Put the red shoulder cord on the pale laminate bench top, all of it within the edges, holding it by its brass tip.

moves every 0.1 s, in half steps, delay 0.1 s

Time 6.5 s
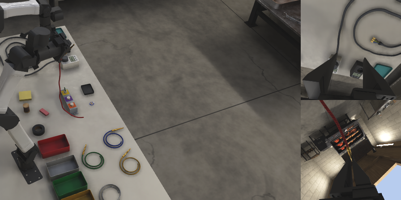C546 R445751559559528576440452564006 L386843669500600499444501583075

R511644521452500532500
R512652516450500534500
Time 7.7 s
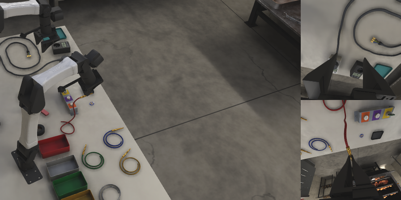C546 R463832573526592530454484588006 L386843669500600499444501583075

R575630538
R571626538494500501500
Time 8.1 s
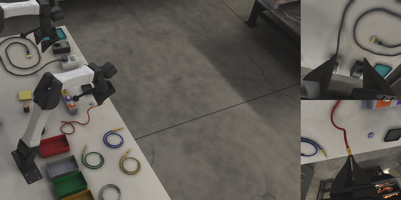C546 R476856580525593527454487588006 L386843669500600499444501583075

R537590514
R523572507
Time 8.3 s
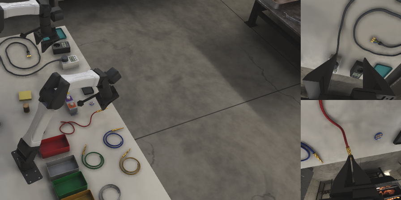C546 R480864582525593527454487588006 L386843669500600499444501583075

R512558500
R504550495
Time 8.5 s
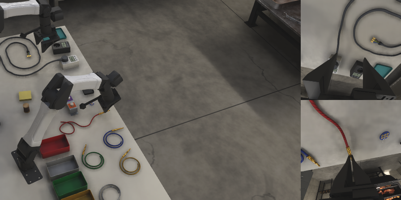C546 R482868582526593527454487588006 L386843669500600499444501583075

R500538493
hold
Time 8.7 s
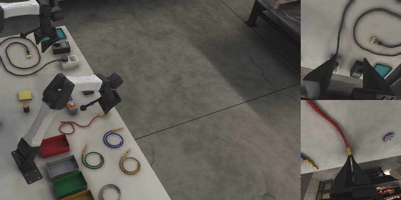C546 R482870582526593527454487588006 L386843669500600499444501583075

R500520496497500502500
hold
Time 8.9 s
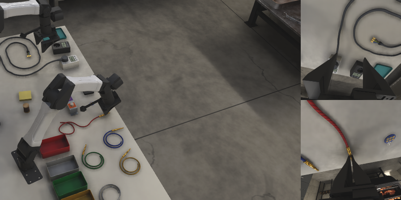C546 R482871582526593527454487588006 L386843669500600499444501583075

hold
hold
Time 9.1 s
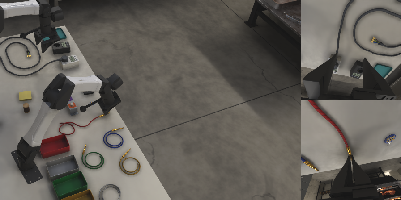C546 R482871582526593527454487588006 L386843669500600499444501583075

R501516497497500502512
hold
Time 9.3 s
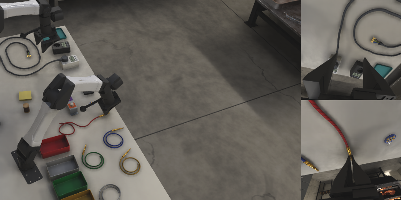C546 R482871582526593527454487588017 L386843669500600499444501583075

hold
hold
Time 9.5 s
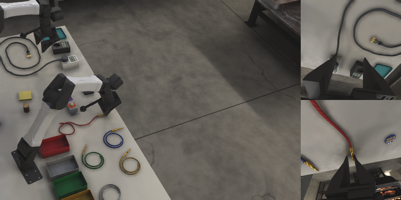C546 R482871582526593527454487588018 L386843669500600499444501583075

R500512496
R496488490
R490458485497500502540
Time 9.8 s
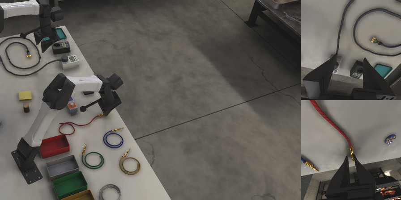C546 R482871582526593527454487588018 L386843669500600499444501583075

R479416473498500501540
R473378468502500496540
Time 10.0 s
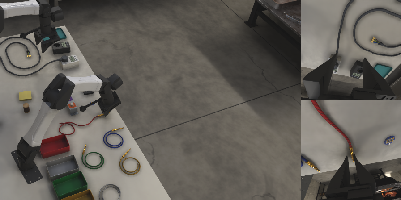C546 R480869580523594524455488588033 L386843669500600499444501583075

R475368468506500494531
R480390472
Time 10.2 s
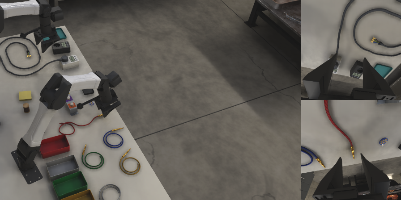C546 R476858576523594524455488588072 L386843669500600499444501583075

R487432480
R493466488
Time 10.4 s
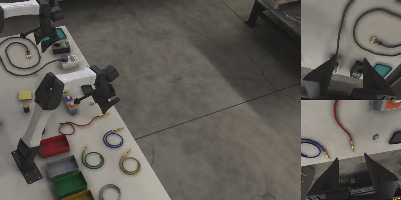C546 R474849574524594525455488588075 L386843669500600499444501583075

hold
hold
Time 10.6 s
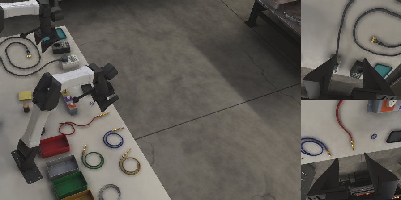C546 R474848574524594525455488588075 L386843669500600499444501583075

hold
hold
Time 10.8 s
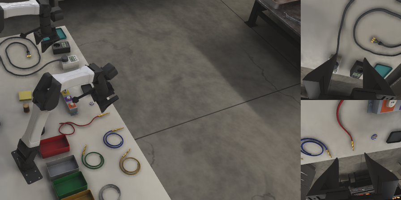C546 R474848574524594525455488588075 L386843669500600499444501583075

hold
hold
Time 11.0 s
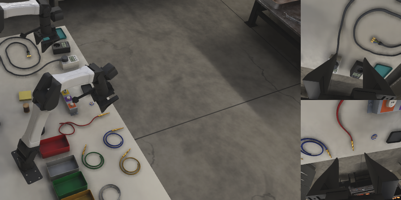C546 R474848574524594525455488588075 L386843669500600499444501583075

hold
hold
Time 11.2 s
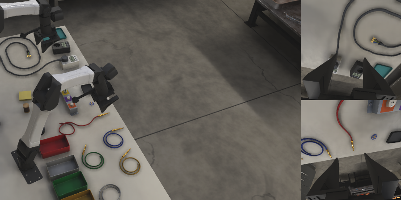C546 R474848574524594525455488588075 L386843669500600499444501583075

hold
hold
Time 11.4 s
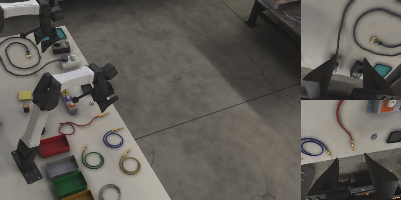C546 R474848574524594525455488588075 L386843669500600499444501583075

done
